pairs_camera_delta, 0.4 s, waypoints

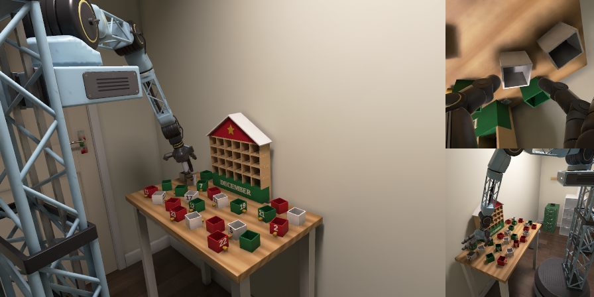R -176 134 1512, 30 83 48, -10 -47 88, 59, tips 0 -42 175, 30 125 157, 0 40 178, -30 125 156. Camera 562, -7 -97 -25

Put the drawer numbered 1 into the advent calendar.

position x=+3 y=+32 z=+8 grip=+1 thumb thumb_x=+0 thumb_y=+0 thumb_z=+0 index index_x=+0 index_y=+0 index_z=+0 middle middle_x=+0 middle_y=+0 middle_z=+0 ring ring_x=+0 ring_y=-1 ring_z=+0
